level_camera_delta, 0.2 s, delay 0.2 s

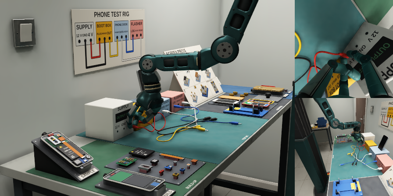R -49 414 1399, -46 85 25, -74 -53 41, 19, tips 0 29 107, 15 9 156, -6 3 152. Base. Camera 454, 0 22 98, 100 1 0

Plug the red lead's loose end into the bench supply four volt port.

R499499503500501500516t500500501i511506500m490506499 B500500500
